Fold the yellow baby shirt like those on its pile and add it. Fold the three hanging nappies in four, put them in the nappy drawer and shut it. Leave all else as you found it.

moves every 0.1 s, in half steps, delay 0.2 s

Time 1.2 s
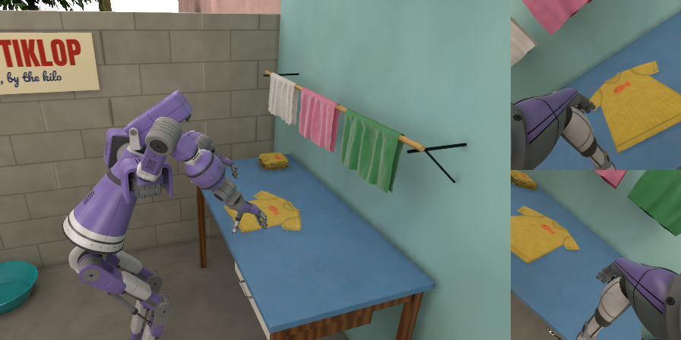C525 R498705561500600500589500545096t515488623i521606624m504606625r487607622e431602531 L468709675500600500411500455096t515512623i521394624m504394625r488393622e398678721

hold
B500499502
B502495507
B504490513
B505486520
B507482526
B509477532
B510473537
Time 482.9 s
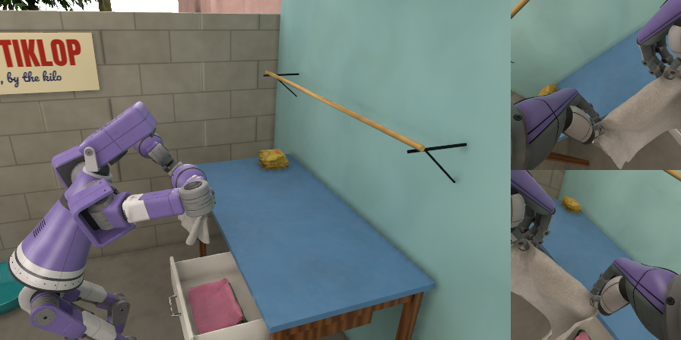C525 R449704585500600500580500560000t515544622i520558625m504558624r487553622e454645499 L427704622500600500410500456000t520456623i522441626m504448623r488450622e353648667

B454466471
B456467472
B459470474
B461472475
B462473476
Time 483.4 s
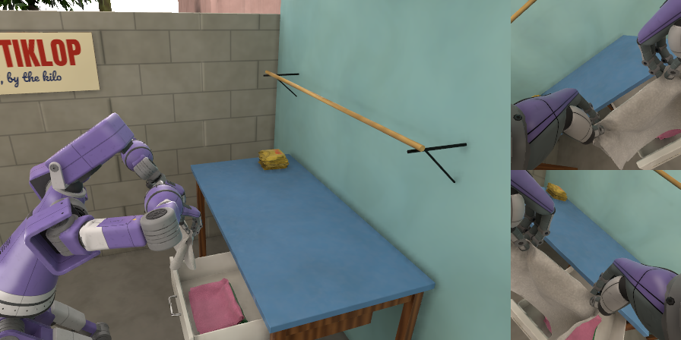C525 R441704545500600500586500551000t515544622i520558625m504558624r487553622e436645459 L422704583500600500406500465000t520456623i522441626m504448623r488450622e354647637

B467475479
B470477481
B473480483
B478484486
B481486488
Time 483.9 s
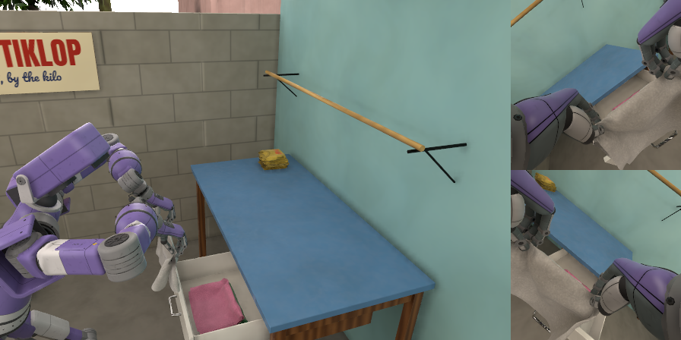C525 R432704519500600500590500544000t515544622i520558625m504558624r487553622e423645435 L417704559500600500404500472000t520456623i522441626m504448623r488450622e353647618

B485489491
B489492493
B494495496
hold
hold
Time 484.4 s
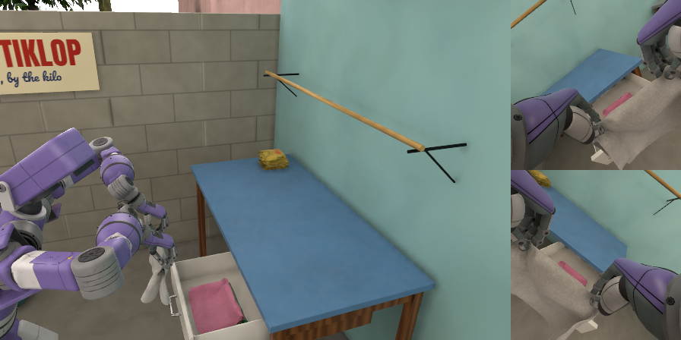C525 R427704505500600500591500541000t515544622i520558625m504558624r487553622e414645421 L413704546500600500403500476000t520456623i522441626m504448623r488450622e351648607

hold
hold
hold
hold
hold
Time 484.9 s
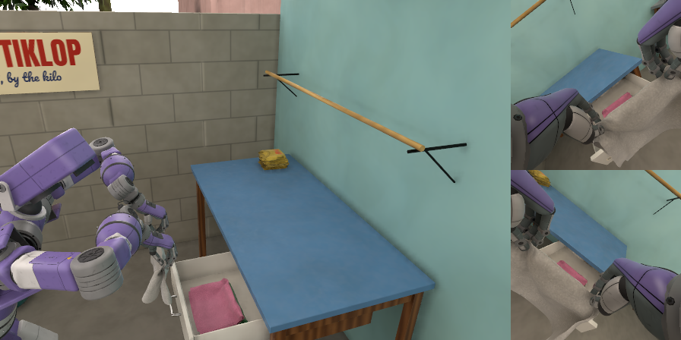C525 R427704505500600500591500541000t515544622i520558625m504558624r487553622e413645420 L413704546500600500403500476000t520456623i522441626m504448623r488450622e351648606

hold
hold
hold
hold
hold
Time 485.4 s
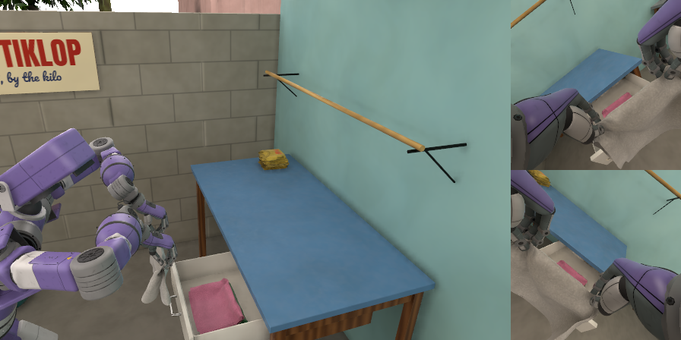C525 R427704505500600500591500541000t515544622i520558625m504558624r487553622e413645420 L413704546500600500403500476000t520456623i522441626m504448623r488450622e351648606

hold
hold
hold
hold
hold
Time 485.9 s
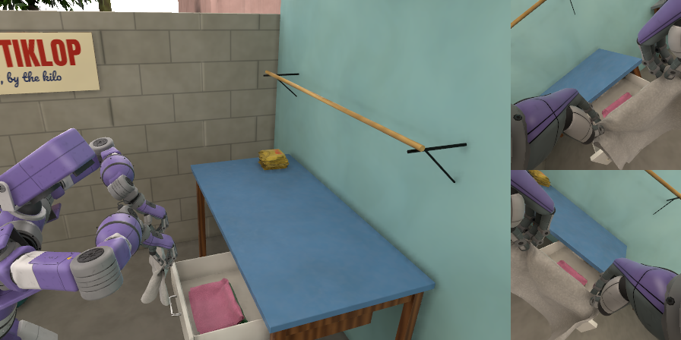C525 R427704505500600500591500541000t515544622i520558625m504558624r487553622e413645420 L413704546500600500403500476000t520456623i522441626m504448623r488450622e351648606

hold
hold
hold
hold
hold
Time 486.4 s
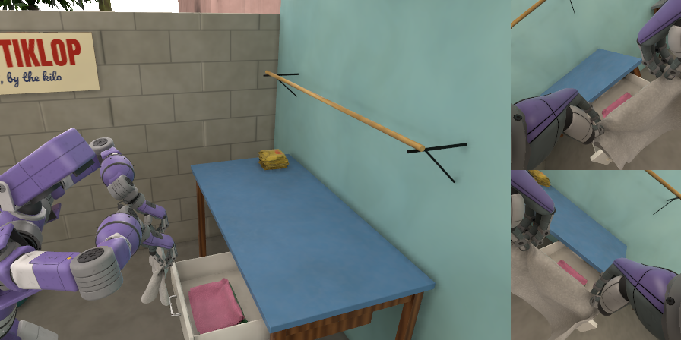C525 R427704505500600500591500541000t515544622i520558625m504558624r487553622e413645420 L413704546500600500403500476000t520456623i522441626m504448623r488450622e351648606

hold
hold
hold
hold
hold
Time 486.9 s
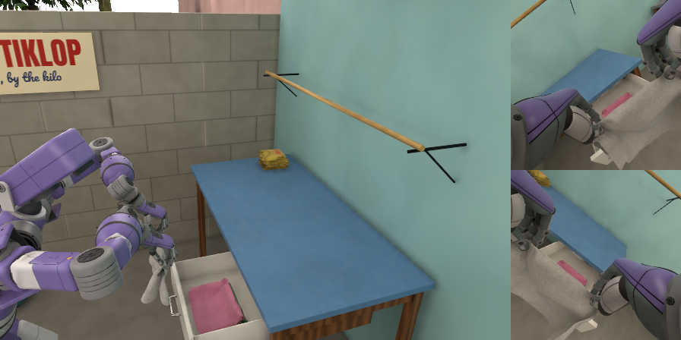C525 R427704505500600500591500541000t515544622i520558625m504558624r487553622e413645420 L413704546500600500403500476000t520456623i522441626m504448623r488450622e351648606

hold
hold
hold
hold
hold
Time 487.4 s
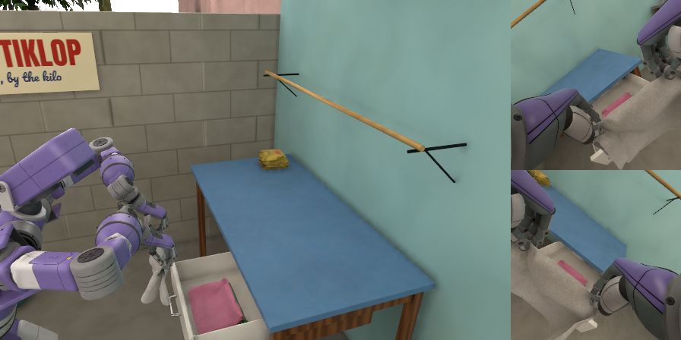C525 R427704505500600500591500541000t515544622i520558625m504558624r487553622e413645420 L413704546500600500403500476000t520456623i522441626m504448623r488450622e351648606

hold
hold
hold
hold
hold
